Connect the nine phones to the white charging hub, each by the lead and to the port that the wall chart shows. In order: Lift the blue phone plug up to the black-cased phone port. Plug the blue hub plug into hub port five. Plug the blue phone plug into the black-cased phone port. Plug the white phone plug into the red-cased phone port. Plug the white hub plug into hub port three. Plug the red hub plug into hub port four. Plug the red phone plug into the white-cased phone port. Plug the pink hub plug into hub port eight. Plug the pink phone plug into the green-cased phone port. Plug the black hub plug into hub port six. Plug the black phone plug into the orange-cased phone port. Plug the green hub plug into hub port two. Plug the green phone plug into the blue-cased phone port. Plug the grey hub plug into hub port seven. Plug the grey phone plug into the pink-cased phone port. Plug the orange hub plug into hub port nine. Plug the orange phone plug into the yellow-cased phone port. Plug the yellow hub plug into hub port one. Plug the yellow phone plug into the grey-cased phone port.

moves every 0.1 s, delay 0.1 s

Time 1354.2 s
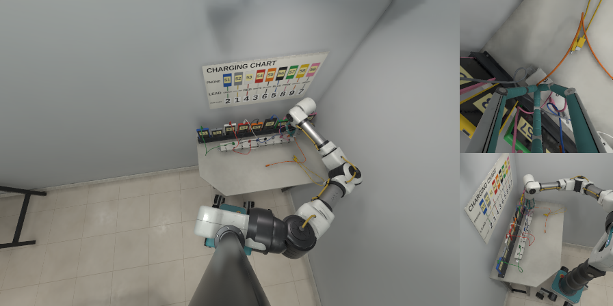C569 R602753383509600502411508455000t500497700i505504700m497504700e624683294

R499506499
hold
hold
hold
R498506499t500524489i470482484m528482485
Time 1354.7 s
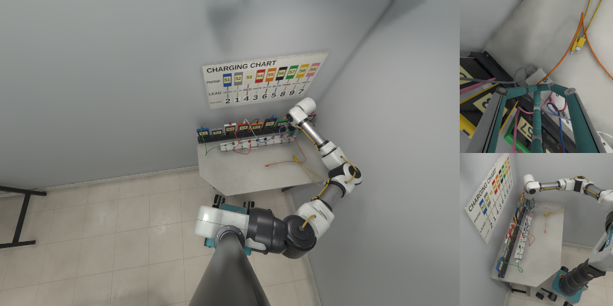C569 R602753383509600502411508455000t500497700i505504700m497504700e624683294

R497507499m528482484
Ri470481483
R497507498
R499508497
hold
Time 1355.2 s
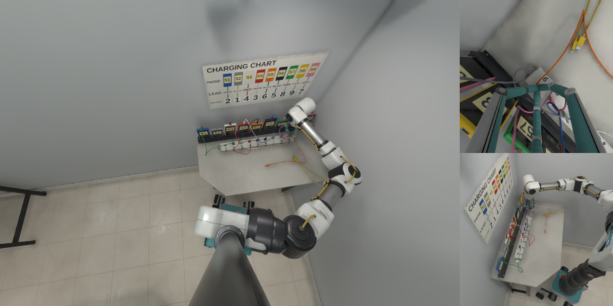C569 R601753383509600502411508455000t500497700i505503700m497503700e624683295

R501506498t500524489
R501507498
hold
R500508498
hold
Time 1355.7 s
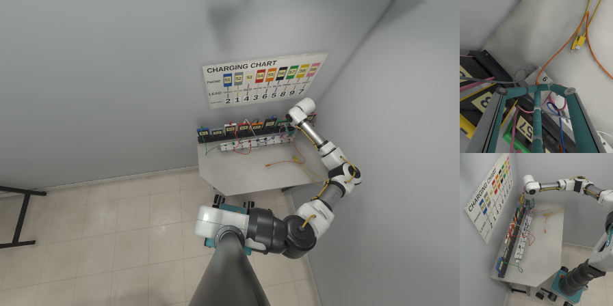C569 R601753383509600502411509455000t500498699i505503700m498504699e625683295

R501509498
R501509498
hold
R500509498
hold
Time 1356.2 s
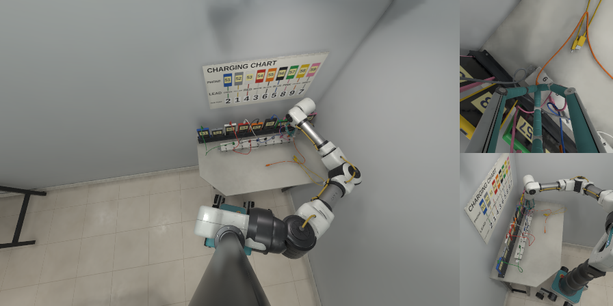C569 R602754383509600502411509455000t500498699i505503700m498504699e625683295

hold
hold
hold
hold
hold
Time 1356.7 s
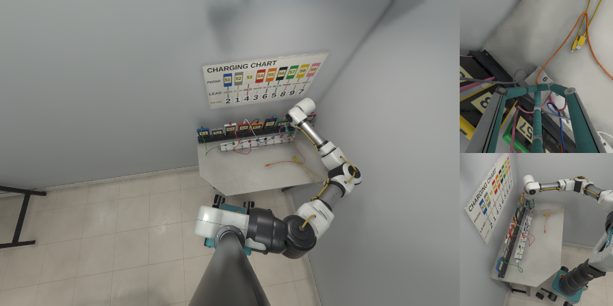C569 R601754383509600502411509455000t500498699i505503700m498504699e625683295

hold
hold
hold
hold
hold
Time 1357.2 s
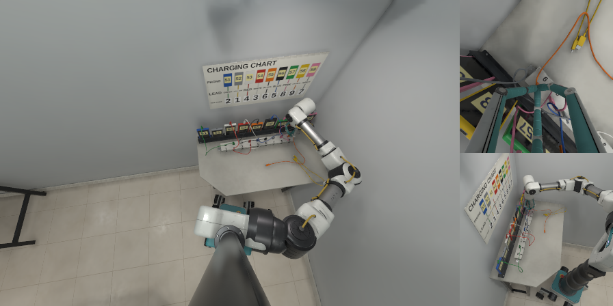C569 R601754383509600502411509455000t500498699i505503700m498504699e625683295

hold
hold
R500504498t500528487i465479480m533478481
R500501498t500541476i450471464m547470465
R500498498t500544473i446468459m551467460
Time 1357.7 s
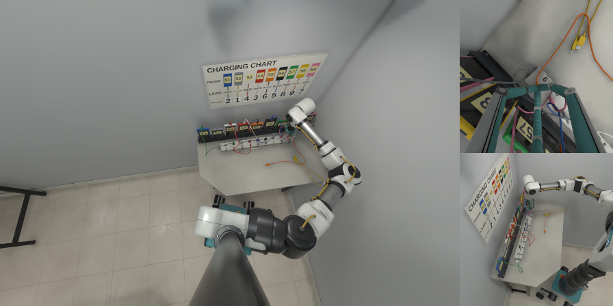C569 R601753383509600502411509455000t500498699i505503700m498504699e625683295

R499497498t500544474i447469460m551468461
R500497498t500530483i459476473m537474474
Rt500503496i487492492m509490493
Rt500484501i508504499m487503500
Rt500481502i512507500m483505501
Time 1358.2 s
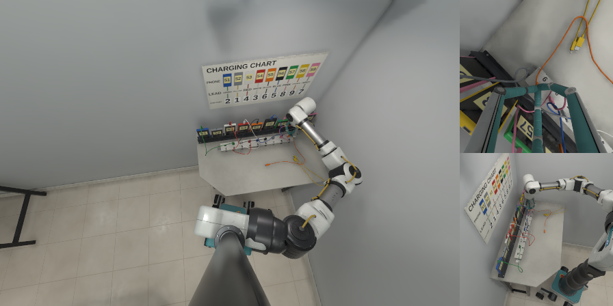C569 R601753382509600501411508455000t500494697i506504698m497504697e624683294

R499499499t500482503i514508501m482507502
Rt500494501m492504501
Rt500501500i501501500m499501500
Rt500506498i492495498m508496498
Rt500515495i480488493m519489493
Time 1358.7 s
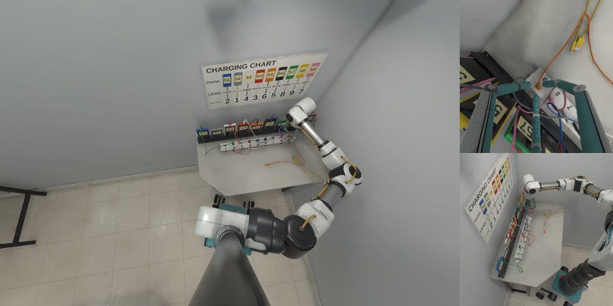C569 R601753382509600501411508455029t500480699i518511699m482510699e624683293

R498498499t500522492i471483488m528484488
R498494500t500494502i507504503m493504503
R499490500t500487505i514509506m486509506
R499483500t500487504i516510505m485509505
R499479499t500497501i506503501m495503501
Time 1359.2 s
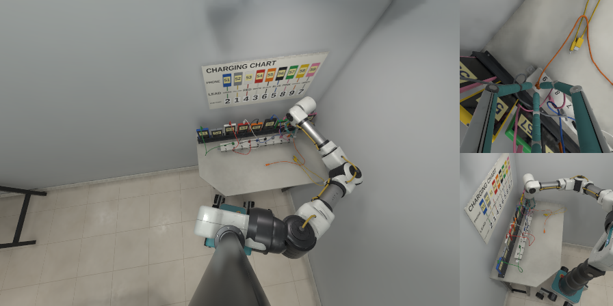C569 R601751382509600501411508455024t500481699i516509700m484509699e624682294

R499473497i499500499m501500500
R499470494t500501500i497498499
R499470493
R500475493
R499484495
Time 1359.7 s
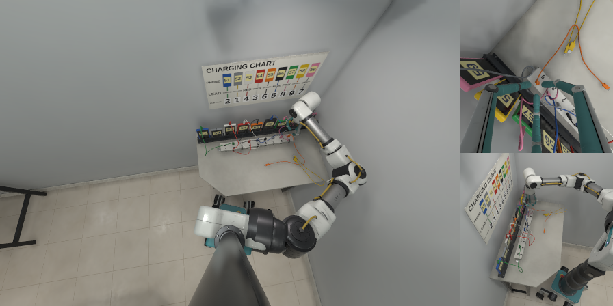C569 R601740380509600502411509455026t500480700i517510700m484510700e625679293

hold
hold
hold
hold
R497498494500499501500t500501500i499500500m501499500
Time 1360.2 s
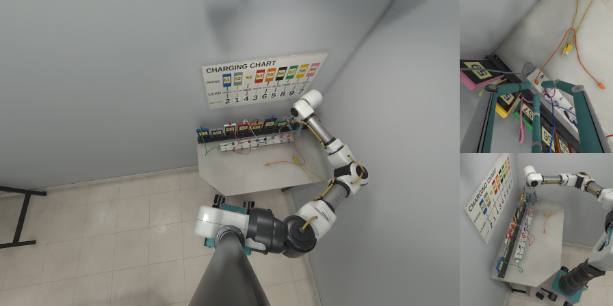C569 R601737380509600501411508455026t500480700i517510700m484510700e626677293

R495498488500498502500t500503499i496498499m504497499
R491497476500496504500t500514495i482490493m518489493
R487497467500494506500t500502499i497498499m503498499
R484497461501492507500t500510497i487493495m513493495
R482498458500491508500t500495503i507505504m492505504
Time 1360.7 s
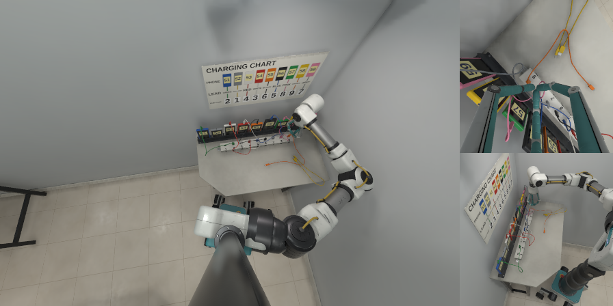C569 R597737372504600502413504451006t500488697i508504697m493504697e630677288

R478501459500487508500m492505503e518497468
R473506460499482507500
R468512461500477506500
R464516461500474506500i501500500
R463518462500472505500
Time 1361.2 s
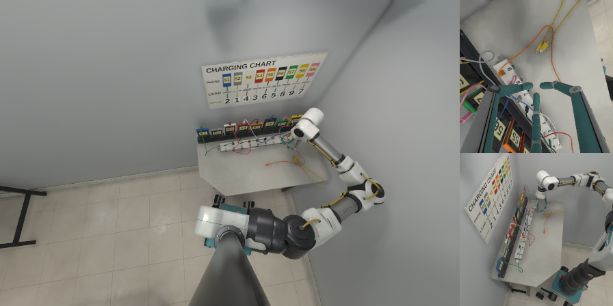C569 R585740353492600502431496428018t500485699i513508700m486508699e637678274

R462519463500472505500
R462521467500475503500
R463523470501479502500
R464525474501483500500
R466526478500486499500
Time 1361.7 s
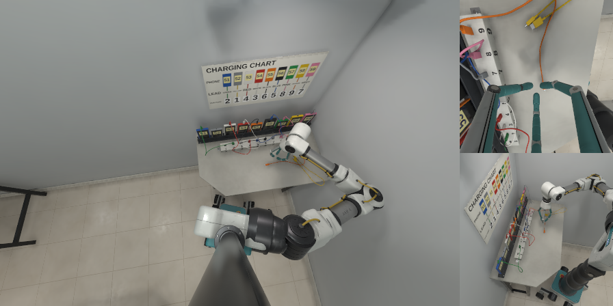C569 R570749340488599499458494409018t500485699i513508700m486508699e637681271

R472522483500490498500
R479516488500493499500
R488508493
hold
hold
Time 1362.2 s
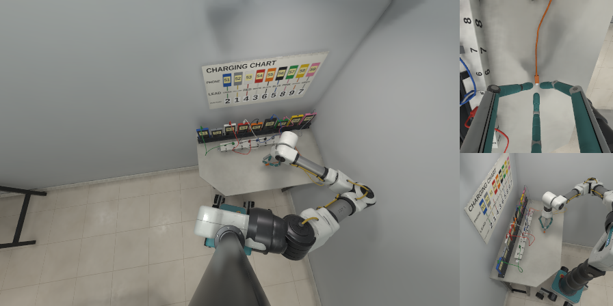C569 R561757334490599498470495405018t500485699i513508700m486508699e635687273

R499499499
hold
R499500499500500499500
R500507499500499499500
R500516500500497499500
R501523499500496500500
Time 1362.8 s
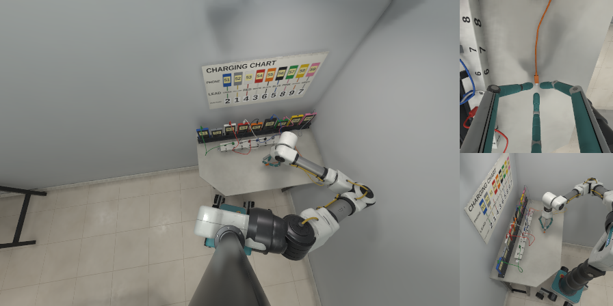C569 R561757334490599498470495405018t500485699i513508700m486508699e634688273

R501526499500496500500
R501522499
R500516499
R500509499
R499505499
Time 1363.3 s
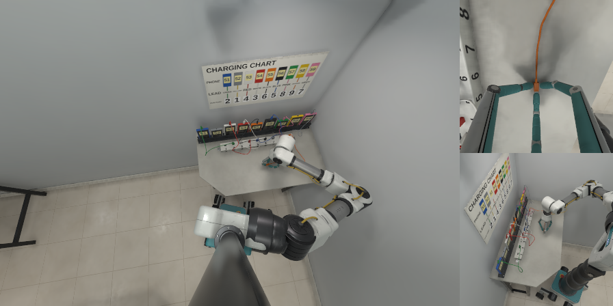C569 R562767334490599497475495403018t500485699i513508700m486508699e633691272

hold
hold
Rm501499500
Rt500505500i496497500m499500500
hold
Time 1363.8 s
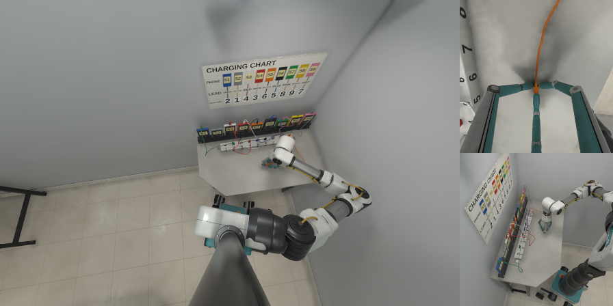C569 R562768334490599497475495403019t500485699i513508699m485509699e633692272

Rt500501500i496498500
Rt500503498i497498498m506496498
Rt500507497i492495496m511493496
Rt500509497i490494496m512493496
hold
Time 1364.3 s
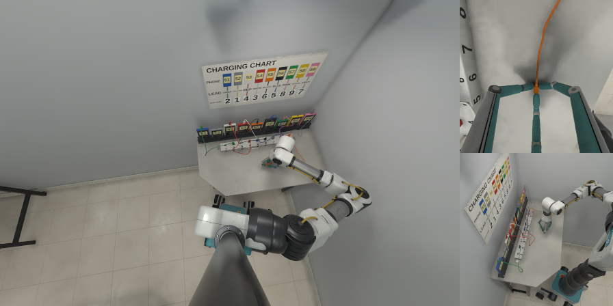C569 R562768334490599497475495403014t500488699i510506699m486508698e633692271

Ri490493496
R499499499
R499495499t500508497m508495498
R499488499
R499478499t500507498i492493497m506497499
R499476499t500505499i494494497m504498499
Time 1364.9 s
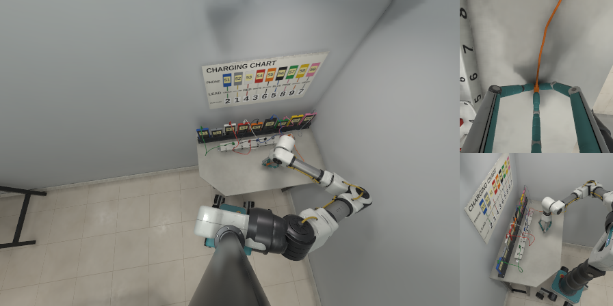C569 R562767334490599497475495403011t500489698i510507699m488507698e633691271

hold
R499493499
hold
hold
R501492501500502500500t500505498i495494498m503498499
